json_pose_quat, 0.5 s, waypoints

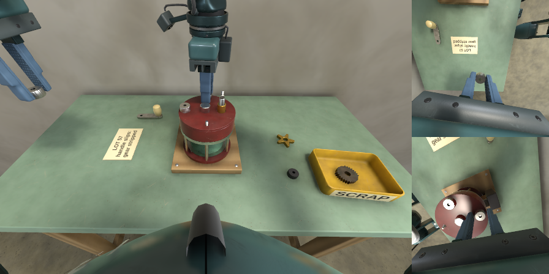R 453 -3 151, 0 0 -100, 99 -16 0, 31. L 358 284 217, 0 0 -100, -98 21 0, 22. Base. Head 0 46. Camera 110 0 357, 70 0 -72, 0 -100 0
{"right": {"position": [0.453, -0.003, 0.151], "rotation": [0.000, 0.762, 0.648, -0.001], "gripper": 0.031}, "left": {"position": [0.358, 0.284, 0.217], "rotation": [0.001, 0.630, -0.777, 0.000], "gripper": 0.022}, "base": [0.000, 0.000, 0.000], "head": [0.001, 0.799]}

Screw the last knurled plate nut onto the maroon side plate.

{"right": {"position": [0.453, -0.008, 0.186], "rotation": [0.001, 0.761, 0.649, -0.001]}, "left": {"position": [0.359, 0.237, 0.216], "rotation": [0.000, 0.629, -0.778, 0.000], "gripper": 0.000}, "head": [0.000, 0.797]}
